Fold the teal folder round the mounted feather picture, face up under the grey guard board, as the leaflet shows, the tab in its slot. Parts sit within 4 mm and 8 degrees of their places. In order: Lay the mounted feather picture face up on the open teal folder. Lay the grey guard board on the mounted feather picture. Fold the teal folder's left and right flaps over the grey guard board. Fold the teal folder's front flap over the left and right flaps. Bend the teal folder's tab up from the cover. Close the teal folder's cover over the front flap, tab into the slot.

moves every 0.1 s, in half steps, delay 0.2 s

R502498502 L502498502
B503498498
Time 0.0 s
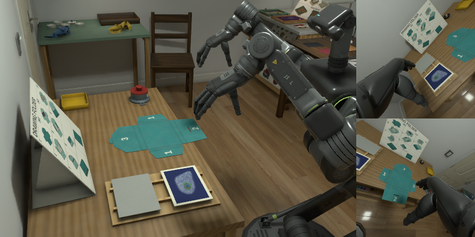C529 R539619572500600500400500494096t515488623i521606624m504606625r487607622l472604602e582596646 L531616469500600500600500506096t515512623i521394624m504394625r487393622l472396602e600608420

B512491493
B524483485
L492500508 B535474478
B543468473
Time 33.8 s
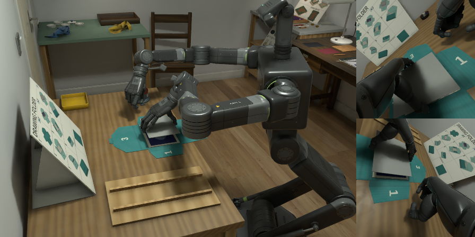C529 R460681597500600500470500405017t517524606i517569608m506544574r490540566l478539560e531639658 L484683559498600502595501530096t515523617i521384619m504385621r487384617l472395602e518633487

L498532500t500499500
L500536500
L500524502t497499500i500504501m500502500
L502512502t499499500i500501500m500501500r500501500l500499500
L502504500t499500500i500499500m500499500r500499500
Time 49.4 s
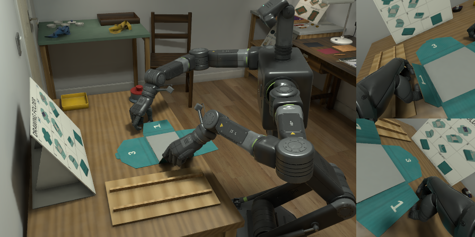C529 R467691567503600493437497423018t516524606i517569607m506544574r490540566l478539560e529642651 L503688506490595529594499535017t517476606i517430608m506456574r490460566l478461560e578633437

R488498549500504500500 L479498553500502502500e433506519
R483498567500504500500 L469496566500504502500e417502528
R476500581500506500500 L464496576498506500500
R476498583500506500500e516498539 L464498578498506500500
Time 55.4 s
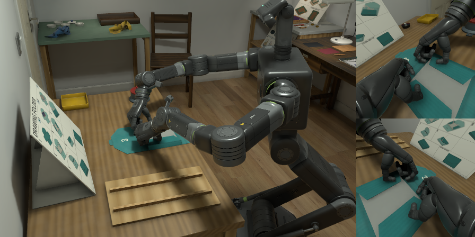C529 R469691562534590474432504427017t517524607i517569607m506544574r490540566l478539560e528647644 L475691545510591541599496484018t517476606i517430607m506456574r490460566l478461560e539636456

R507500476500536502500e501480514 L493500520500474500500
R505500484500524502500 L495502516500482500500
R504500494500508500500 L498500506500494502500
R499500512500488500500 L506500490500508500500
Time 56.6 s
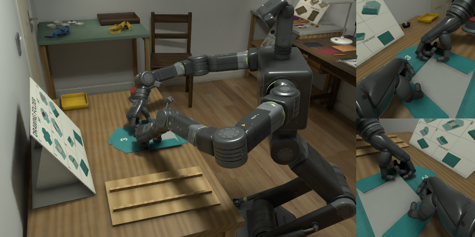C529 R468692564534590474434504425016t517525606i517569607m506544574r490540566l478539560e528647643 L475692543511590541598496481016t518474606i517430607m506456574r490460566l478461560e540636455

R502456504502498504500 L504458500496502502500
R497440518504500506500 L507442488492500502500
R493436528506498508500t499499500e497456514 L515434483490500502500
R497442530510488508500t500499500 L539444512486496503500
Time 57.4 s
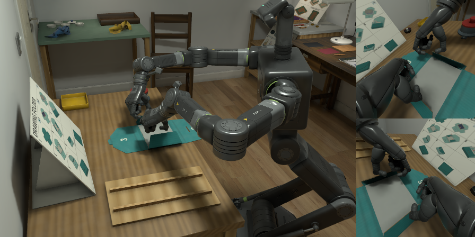C529 R468677570531594488445508417018t515523606i517569607m506544574r490540566l478539560e526636643 L485677549506595529599498486018t515477606i517430607m506456574r490460566l478461560e538628458

R506504544518464505500 L596496571482488505500e436480581
R506506544518464505500 L595504567480488507500e431482597
R506512538516466505500 L597512563480488507500e430486618
R509528514510478504500 L595522559480486505500e432494635
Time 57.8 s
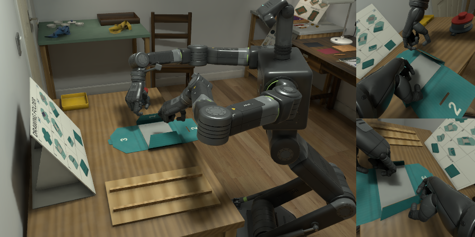C529 R468677578528596507464517408018t516524606i517569607m506544574r490540566l478539560e526633639 L502677561500598518600501495018t517476606i517430607m506456574r490460566l478461560e526624472

R512548489 L591536560480486505500e439504653
R513554475 L577554558480486505500e452504661
R511548477 L561566553480488505500e470494658
R509536484 L536548532e489490605
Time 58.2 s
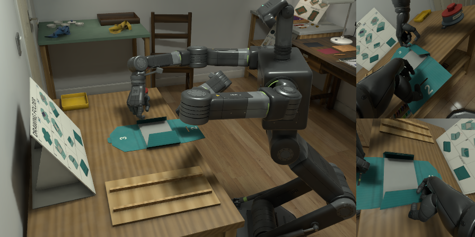C529 R469685578526596514473521406018t516524606i517569607m506544574r490540566l478539560e525636637 L519683572495600506600505504018t517476606i517430607m506456574r490460566l478461560e514624500

R506526492 L517520513494496502500
R504514496
R502506498
R502502500502500500500i500501501
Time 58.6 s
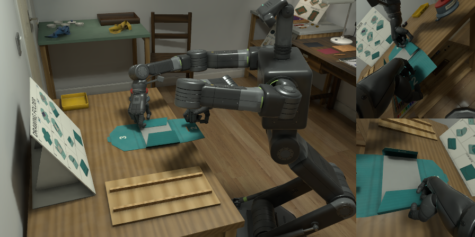C529 R470690576526596513473520406017t517524606i517568607m506544574r490540566l478539560e526639636 L523690576493600499599507507018t517476606i517430607m506456574r490460566l478461560e513623514

Ri500502502
hold
R504502502i499503502
Ri499503502
L500500498
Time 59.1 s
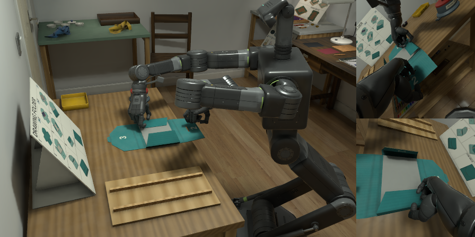C529 R470690576526596514473521406017t517524606i518568607m506544574r490540566l478539560e526639635 L523690576493600499599507507018t517476606i517430607m506456574r490460566l478461560e513623513

hold
Ri499504503
hold
hold
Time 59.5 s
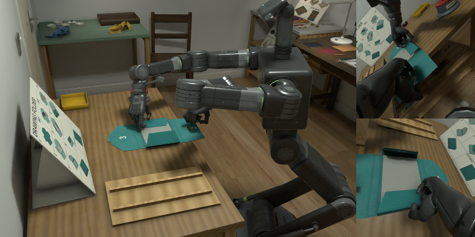C529 R470690576525596513473520406017t517524606i517568607m506544574r490540566l478539560e526639636 L523690575493600499599507507018t517476606i517430607m506456574r490460566l478461560e513623513

L475470483508496500500
L446444467514494499500
Ri499504502 L425430450520490499500
L423438442520490499500e538474370
L421448436520490499500e548482374
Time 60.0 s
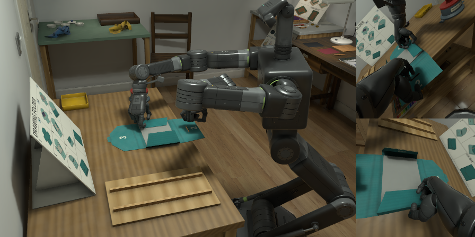C529 R470690576525596513473520406018t517524606i517569608m506544574r490540566l478539560e526639636 L517684572493600505599506510018t517476606i517430607m506456574r490460566l478461560e515619499

Ri499505503 L423456432520490501500
L424468424520490501500
L430482415520490499500
L440498409520488499500
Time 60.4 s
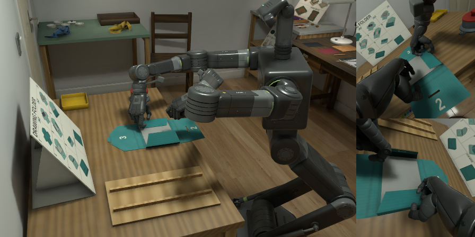C529 R470690576525596513473520406018t517524606i517569608m506544574r490540566l478539560e526639636 L501674560493598518598504518018t517476606i517430607m506456574r490460566l478461560e525618475

Ri499506502 L451514402520488501500e581532402
L471534401520488501500
Ri499506503 L488552408518490501500
L501576434512494499500
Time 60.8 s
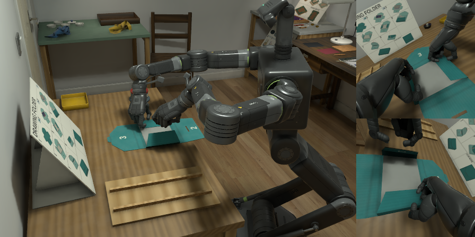C529 R470690576525596513473520406017t517524606i517569607m506544574r490540566l478539560e526639636 L491674545492596529597500524018t517476606i517430607m506456574r490460566l478461560e536622460

L506586464
L502566498
L497530522
L493502530e471496521
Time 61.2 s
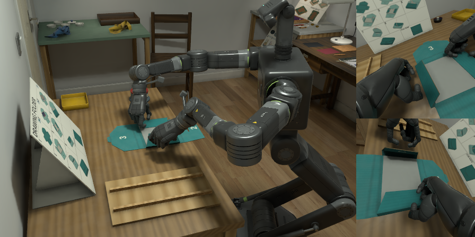C529 R470690576525596514473520406018t517524606i517570608m506544574r490540566l478539560e526639636 L490689531491593537596498528018t517476606i517430607m506456574r490460566l478461560e548632449

L493492528
L495492524
L495496522t500500501
L495500522
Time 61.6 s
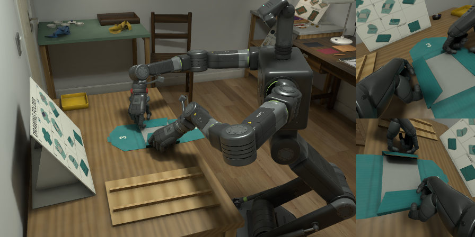C529 R470690576525596514473520406018t517524606i517570608m506544574r490540566l478539560e526639636 L488691536491593537596498528018t517476606i517430607m506456574r490460566l478461560e543631453

L495504520i500501501
Ri499505502 L497506518
L499508514
hold
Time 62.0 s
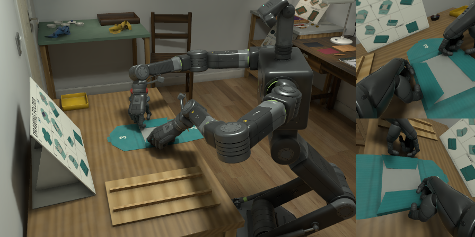C529 R470690576525596514473521406018t517524606i517570608m506544574r490540566l478539560e526639636 L487691539491593537596498529017t517476607i517431607m506456574r490460566l478461560e540632455

Ri499504502 L502504506i500499502
L500496508
L501484514i500498502
L495470528
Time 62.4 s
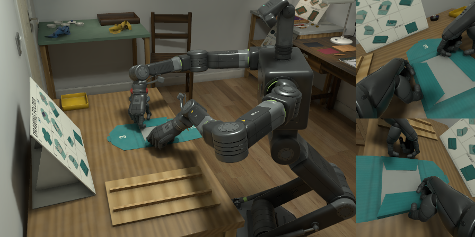C529 R470690576525596514473521406018t517524606i517570608m506544574r490540566l478539560e526639636 L487691540490593537596498529017t517476606i517432607m506456574r490460566l478461560e540632456

Ri499503502 L492458540
L492446534i499499500e475470525
L495438522
L498452508i500501499
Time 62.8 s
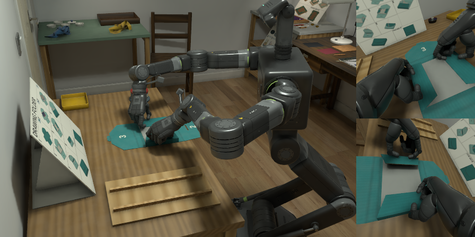C529 R470691576526596514473521406019t517524606i517571608m506544574r490540566l478539560e526639636 L485686545491593537596498528018t517476607i517430609m506456574r490460566l478461560e535629460

hold
Ri499502501
hold
hold
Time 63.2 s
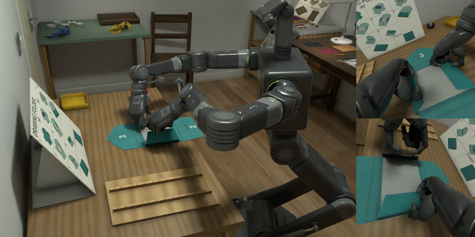C529 R470690576525596514473521406019t517524606i517571608m506544574r490540566l478539560e526639636 L485679547491593537596498528017t517476607i517431608m506456574r490460566l478461560e535626461

R500496510500504500500i499502501 L520490539490506500500
R497492516500508500500i499501501 L542482576482510501500
R493486524 L565482601476514501500e429466598
R493486528 L577492592476514501500e437468603
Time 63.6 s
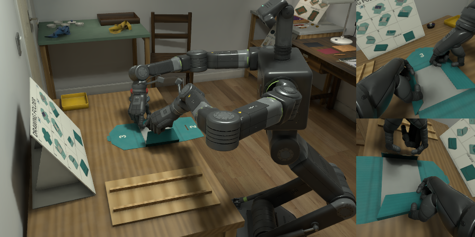C529 R470690576526596514472521406019t517524606i517571608m506544574r490540566l478539560e526639637 L487678550492594534596499526017t517476607i517431608m506456574r490460566l478461560e530624466

R497486524i500499500 L588502578476516503500e447474605
R499494520 L595512569476516501500e451484610
R499504512i500499500 L595522563476514501500e456492618
R500516506i500499499 L591534560476514501500e462504624
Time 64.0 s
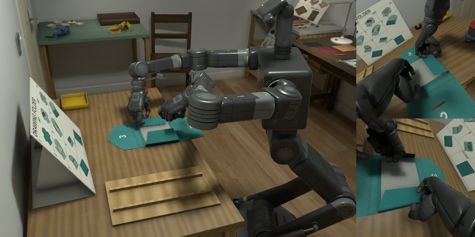C529 R469688581526596513470521407019t517524606i517571609m506544574r490540566l478539560e526638639 L501678566493598519598504517017t517476607i517431608m506456574r490460566l478461560e519619487

R502516502i500499499 L581554556476514501500e470518628
Ri500499500 L565564551478514501500e480528617
L540550534484510501500
hold
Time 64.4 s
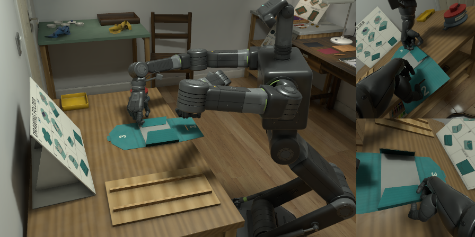C529 R468690581526596512470520407018t517524606i517569607m506544574r490540566l478539560e526639639 L518685577493600504600507507017t517476607i517431608m506456574r490460566l478461560e513621510

Ri499500502
hold
hold
Ri499501502
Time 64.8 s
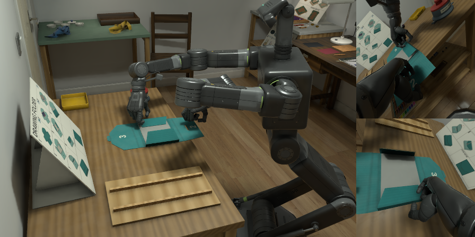C529 R468690581526596512470520407017t517524606i517569607m506544574r490540566l478539560e526639639 L521690579493600499600507503017t517476607i517431608m506456574r490460566l478461560e513623515

L500506502
Ri499502502 L500522502
L500530500
L500522500500500502500
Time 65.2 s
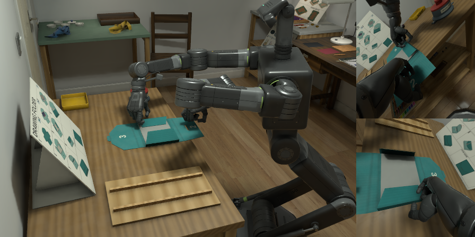C529 R468690581526596512470520407017t517524606i517569607m506544574r490540566l478539560e526639639 L521691580493600500600507503017t517476607i517431608m506456574r490460566l478461560e513623515

L496510498
Ri499502503 L490504496
L488492497500500504500i500499501
R502508504 L492476496498498506500i499497502
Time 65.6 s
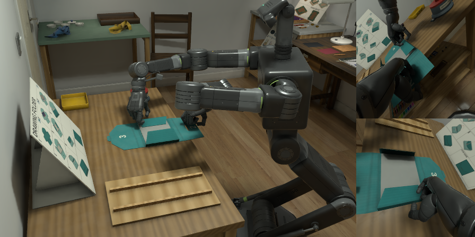C529 R468690581525596512470520407018t517524606i517569607m506544574r490540566l478539560e526639639 L520695579492600500600508503016t517476607i517433606m506456574r490460566l478461560e513626515

L494456496499498512500t500499499e502468506
L490438496499500520500e504456508
Ri499503502 L480426495499500526500t499498498i500500499e506446502
L467416490499500530500e512442495
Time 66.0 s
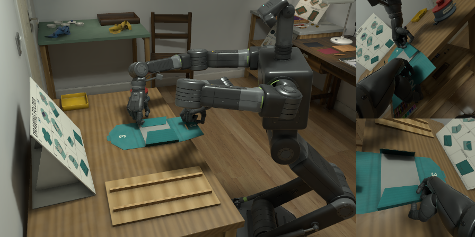C529 R468690581525596512470520407017t517524606i517569608m506544574r490540566l478539560e526639639 L518688579485599499599515503019t518477607i517430608m506456574r490460566l478461560e513621515

L453418484499498530500t499497499e515428481
L441426479497500526500e523420471
L429444473499500514500e523436447
L420470466500500496500e522464421
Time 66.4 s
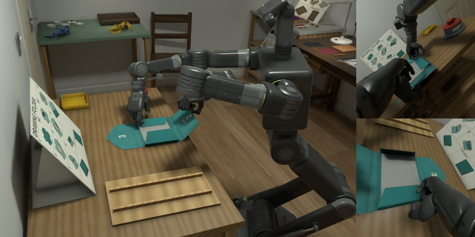C529 R468690582525596512470520407018t517524606i517570607m506544574r490540566l478539560e526639639 L510673576467594499594533503018t517477606i517430607m506456574r490460566l478461560e516608513

Ri499502503 L416488460501498480500e517496403
L414496454503500470500e519518401
L418506454502500468500e516530411
L424524456502500468500e515534429
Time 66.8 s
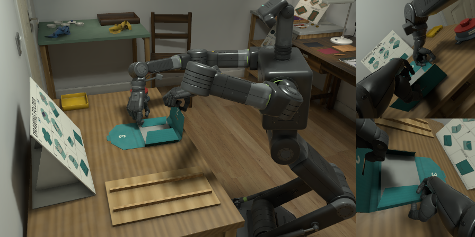C529 R468689581525596512470520407018t517524606i517569608m506544574r490540566l478539560e526638639 L495670570476597499597524504017t517475606i517430607m506456574r490460566l478461560e519605497

L432536461501500470500
Ri499503502 L442548467501500474500
L449552472501500482500
Ri499503502 L457558476501500488500
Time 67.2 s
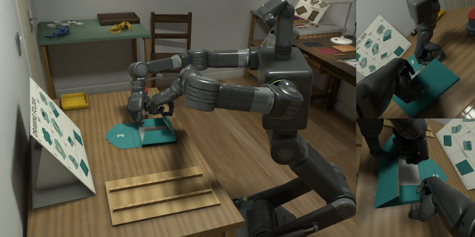C529 R468690581525596512470520407018t517524606i517569608m506544574r490540566l478539560e526639639 L482676562496600500600504504018t516476606i517430607m506456574r490460566l478461560e521611486

L469556483
L480544491
L490530496
L496514500t500500501
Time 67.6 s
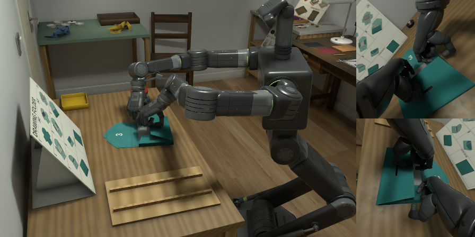C529 R468690581525596512470520407018t517524606i517569608m506544574r490540566l478539560e526639639 L475686558502600500600498504017t517475606i517430607m506456574r490460566l478461560e520618485

hold
L502500502
hold
R504504504i499504503
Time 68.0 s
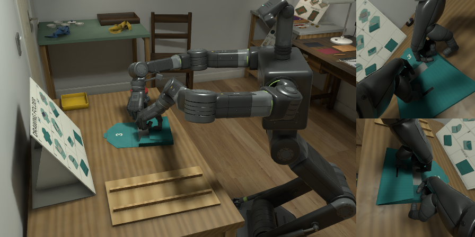C529 R468690581525596512470520407018t517524606i517569608m506544574r490540566l478539560e526639639 L474688558502600500600498504017t517475606i517430607m506456574r490460566l478461560e520619485

R504488504 Lt500501501
R506470504502502498500
R512458503498514498500
R520456507494528498500i500498498 Lt501502501
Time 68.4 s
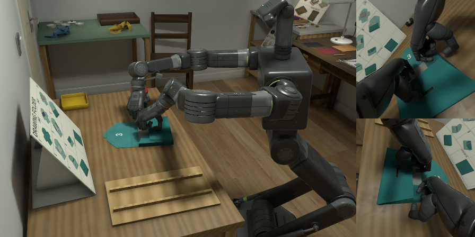C529 R468688582526596513470521407019t517524606i516573610m506544574r490540566l478539560e526638640 L474688558502600500600498504017t516475607i517430607m506456574r490460566l478461560e520619485

R531462511492536498500i501497497
R539472512492538498500i501497498e520490579
R545482512492536496500e524492577 Lt500501500e500494506
R547488514490538496500i500499500 Lt500501500
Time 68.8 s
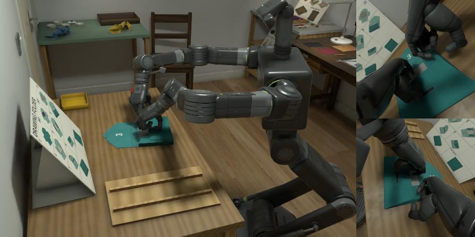C529 R473681583529596503451517414018t517524606i517570608m506544574r490540566l478539560e529636652 L475688558502600500600498504017t517475607i517430607m506456574r490460566l478461560e520619485

R547492514490538496500
R549496514490538496500
R549502512492536496500
R549504512492536496500
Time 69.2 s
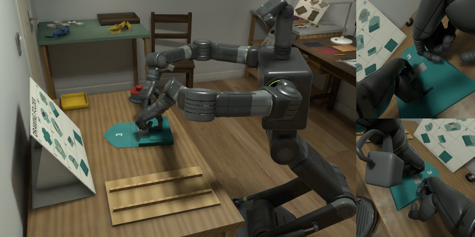C529 R481679585529595490432513428018t517524606i517570608m506544574r490540566l478539560e534635666 L475688558502600500600498504018t517476606i517430607m506456574r490460566l478461560e520618485

R547510510492536496500
R545516510492538496500
R538524508490538496500e530504539
R532532508492536498500
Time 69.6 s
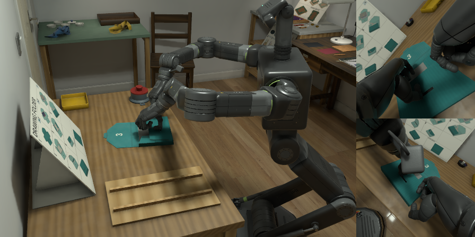C529 R489681586528594479419512443018t517524606i517570608m506544574r490540566l478539560e539635674 L475688558502600500600498504018t517476606i517430607m506456574r490460566l478461560e520618485

R520534505494522498500
R510536502498510498500 L502496500
R500522500 L502480500
L494464498
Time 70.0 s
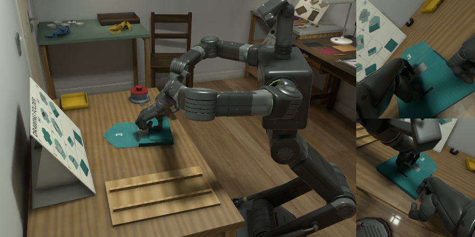C529 R494688587524592470409510460018t517524606i517570608m506544574r490540566l478539560e544638680 L475688558502600500600498504018t517476606i517430607m506456574r490460566l478461560e520618485

L456468492500504498500
L413486484500508496500
Ri499502502 L385500480500510496500t500499500
L381504478500512498500e485520527
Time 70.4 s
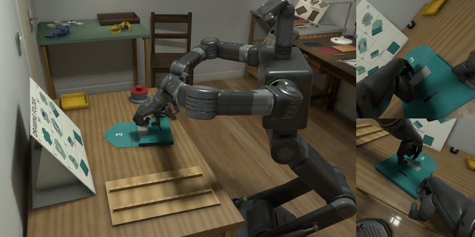C529 R494688587523592469409510460017t517524606i517569607m506544574r490540566l478539560e544638680 L467684557503600500600497502018t517476607i517430607m506456574r490460566l478461560e520617485

L381506478500512498500e482518539
Ri499503502 L383512478500512498500
L385522478500510498500
Ri499504503 L397532481500510498500
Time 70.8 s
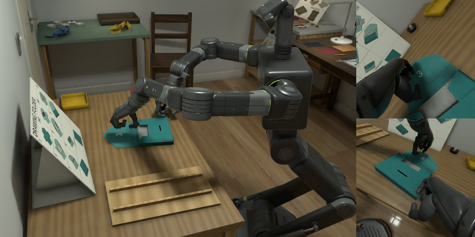C529 R494688587523592469409510460017t517524606i517568607m506544574r490540566l478539560e544638680 L444685553506600499600494494017t517475607i517430607m506456574r490460566l478461560e517621492

L433526487
L472512495
L496500498
Ri499505503
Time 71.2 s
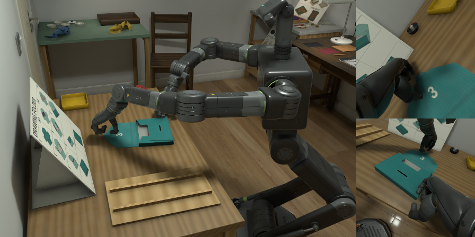C529 R494688587523592469409510460017t517524606i517568607m506544574r490540566l478539560e544638680 L430690550508600499599492489017t517475607i517430607m506456574r490460566l478461560e514628501

hold
hold
R502510500 L502510500
R502514500 L504520500
Ri498505502 L506524500
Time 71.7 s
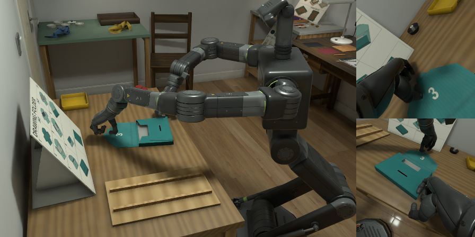C529 R494688587523592469409510460017t517524606i517569608m506544574r490540566l478539560e544638680 L430690550507600499599493489017t517475607i517430607m506456574r490460566l478461560e514628501

Ri498506503 L506516502
L512508501
Ri498507504 L516500501
L514494501
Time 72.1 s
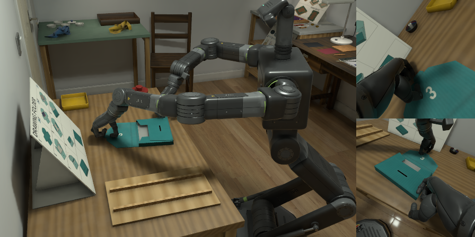C529 R494688587523592469409509460017t517524606i517568607m506544574r490540566l478539560e544639680 L431694550507600499599493489017t517475607i517430607m506456574r490460566l478461560e514630501

L508486502i500501501
Ri498508504 L506482502e502484498
L506478502i501504500
L506476502
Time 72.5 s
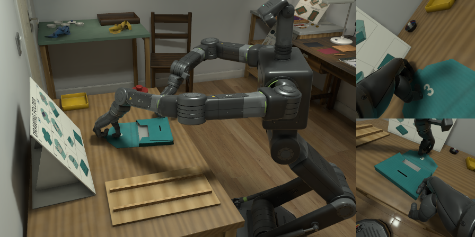C529 R494688587523592469409509460017t517524606i517568607m506544574r490540566l478539560e544639680 L433693551507600499599493490018t517475607i517428608m506456574r490460566l478461560e514629499

Ri498509505 L506472502500502498500i501505498
L508470502i501506498
L510470504500502496500i501507497
L512468503500500496500
